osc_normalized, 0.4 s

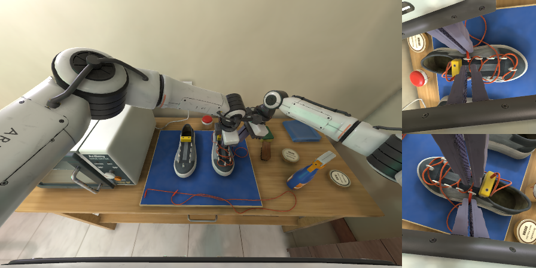R 548 -151 90, 0 39 -92, 98 20 8, 5. L 533 -102 120, 30 -6 -95, -95 -12 -29, 10. Base. Head 0 49. Camera 148 0 609, 66 0 -75, 0 -100 0

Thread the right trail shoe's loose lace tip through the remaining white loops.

[-0.011, 0.043, 0.019, 0.000, 0.000, 0.000, 1.00, 0.019, -0.038, -0.066, 0.109, 0.007, -0.001, 0.85, 0.000, 0.000, 0.000, 0.000, 0.000]
